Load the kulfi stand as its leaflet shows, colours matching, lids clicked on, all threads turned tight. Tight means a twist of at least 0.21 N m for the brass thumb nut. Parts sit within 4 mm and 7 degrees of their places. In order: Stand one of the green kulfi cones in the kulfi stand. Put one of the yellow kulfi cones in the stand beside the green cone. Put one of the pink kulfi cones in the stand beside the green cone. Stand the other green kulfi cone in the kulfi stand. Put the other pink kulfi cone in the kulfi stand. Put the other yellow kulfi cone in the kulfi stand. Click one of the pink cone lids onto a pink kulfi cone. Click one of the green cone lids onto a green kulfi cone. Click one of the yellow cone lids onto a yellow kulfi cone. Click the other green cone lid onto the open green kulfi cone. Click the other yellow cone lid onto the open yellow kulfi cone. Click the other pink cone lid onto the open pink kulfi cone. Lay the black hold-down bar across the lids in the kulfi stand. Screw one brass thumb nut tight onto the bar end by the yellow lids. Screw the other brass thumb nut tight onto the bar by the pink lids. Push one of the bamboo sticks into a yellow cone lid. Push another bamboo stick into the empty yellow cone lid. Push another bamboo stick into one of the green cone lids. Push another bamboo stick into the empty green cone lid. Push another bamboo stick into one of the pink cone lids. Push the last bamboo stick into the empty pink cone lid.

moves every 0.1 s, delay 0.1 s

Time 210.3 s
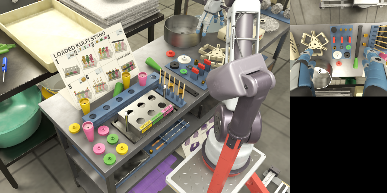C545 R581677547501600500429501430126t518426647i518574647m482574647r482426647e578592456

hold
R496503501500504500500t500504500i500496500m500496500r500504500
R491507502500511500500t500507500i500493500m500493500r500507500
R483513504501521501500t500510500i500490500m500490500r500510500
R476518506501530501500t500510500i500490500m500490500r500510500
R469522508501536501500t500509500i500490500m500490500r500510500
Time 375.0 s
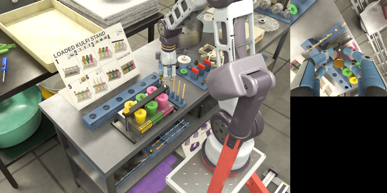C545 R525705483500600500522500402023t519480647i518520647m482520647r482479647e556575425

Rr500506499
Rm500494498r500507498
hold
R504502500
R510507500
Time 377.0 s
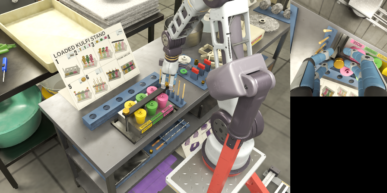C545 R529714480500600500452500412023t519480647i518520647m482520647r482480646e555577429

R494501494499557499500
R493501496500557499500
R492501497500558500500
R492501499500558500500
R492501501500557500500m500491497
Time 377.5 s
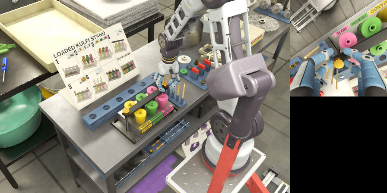C545 R525715478500600500400500496023t519480647i518520647m482520647r482481646e553577428

R492501503500557500500
R492501504499557500500
R493501506499557500500
R495500507500557500500
R497500508500558500500
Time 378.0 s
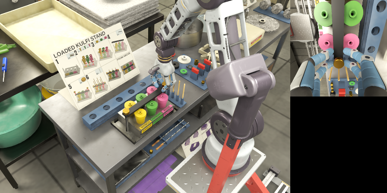C545 R521715480501600500444500583023t519480647i518520647m482520647r482480646e551579429

R498501509500558500500
R500501509500557500500m500491497
R501501508500557500500
R503500508500557500500
R505500508500557500500m500491498
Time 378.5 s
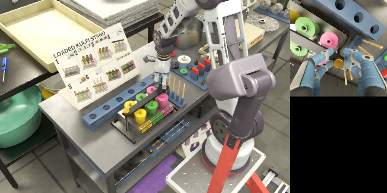C545 R521715484500600500542500591023t519480647i518520647m482519646r482480647e551580432

R506501507500557500500
R507501505500557500500m500492498r500509498
R508501503500557499500
R509501502500557499500
R509501501500557499500r500510498
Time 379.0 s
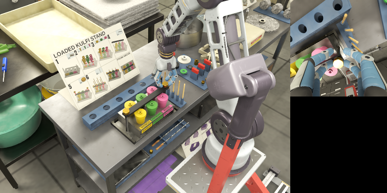C545 R524715486500600499598500521023t519480647i518520647m482519647r482479647e552580433

R508500499501557500500m500493498
R508501497501557500500r500511498
R507500496500554499500t500499500i500501500m500495498r500509498
R504501497499534499500t500495500i500505500m500499498r500505497
R502501499500511500500m500501498r500504497
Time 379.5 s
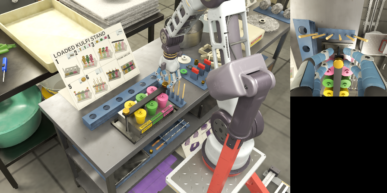C545 R528715485500600500570500428026t519479647i518521647m482520647r482480647e554579432

Ri500504500m500501498r500502497
Rm500502499
Rm500502500r500501499
Rm500503501
R500499500500496500500m500503502r500501500
R496498500500477500500r500500501
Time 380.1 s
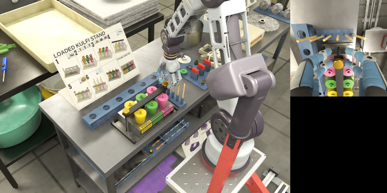C545 R528715485500600500570500428033t519475647i518525647m482522645r482478645e554579432

R493497500500456500500
R492498499500445500500r500499500
R493499497500443500500
R495500495500443500500r500499500
R497500495500443500500r500498501
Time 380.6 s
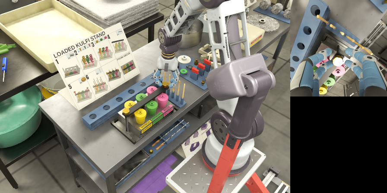C545 R525714484500600500600500503033t519475647i518525647m482525647r482477646e553579431

R500500495500443501500
R501499495500442501500t500502500i500498500m500498500r500501500
R501499497500442500500t500505500i500495500m500494500r500505500
R500500499501443500500i500495500r500506500
R500500500500443501500t500504500i500495500m500495500r500505500
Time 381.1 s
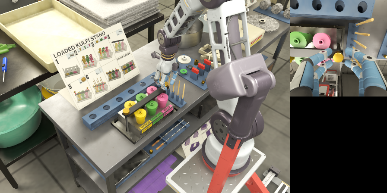C545 R525714482500600500557500582029t519477647i518523647m482523647r482477647e553578430

R500500500500443501500t500504499i500494498m500494498r500506498
R500500501500443500500t500501500i500499500m500499500r500502500
R500500500501442500500i500499500
R500500500500442500500i500501501
R500500500500443500500
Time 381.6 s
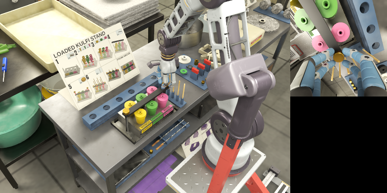C545 R525714482500600500450500587020t519482646i518518646m482518647r482482647e553578430

R500500501500443500500
R500500500500443500500
R500500500500443500500
R500500500500442500500
R500500500500442500500
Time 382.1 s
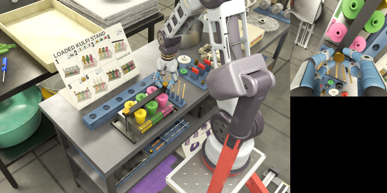C545 R525714482500600500400500502020t519482647i518518647m482518647r482482647e553578430

R500500500500443500500
R500500500500443501500
R500500500500443501500t500502500i500498500m500498500r500502500
R500500500501442500500t500505500i500495500m500495500r500506500
R500500500501442500500i500495500m500495500
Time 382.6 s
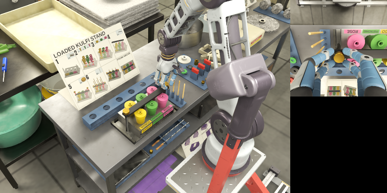C545 R525714482500600500447500415019t519483647i518517647m482517647r482483647e553578430

R500500500500443500500t500505500i500495500m500495500r500506500
R500500500500447500500t500505500i500495500m500499500r500504500
R500500500500465500500t500503499i500495498m500495498r500505498
R500500500500490500500t500506497i500489495m500489495r500512494
R500500500500519500500t500509494i500484491m500482491r500519490
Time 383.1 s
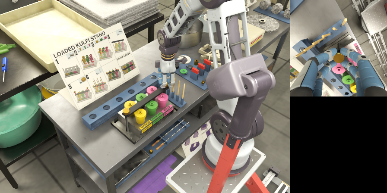C545 R525714482500600500526500403004t519490646i518510646m482512646r482488647e553579430

R500500500500541500500t500509496m500483492r500518491
R501499500500552500500t500509496i500486493m500483492r500518492
R501499500500555500500m500485493r500514494
R501499500500556500500
R501499500500555500500i500486494
